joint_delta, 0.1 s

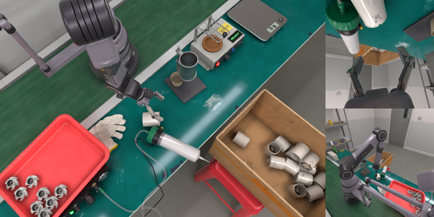R joints 24 47 145 -47 -43 -27, 328 -34 121, 48 34 -81, -70 71 -12, 70. Camera 592 -225 909, -30 23 -93, 69 72 -5

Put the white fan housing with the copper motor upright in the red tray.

R604576506465444369500
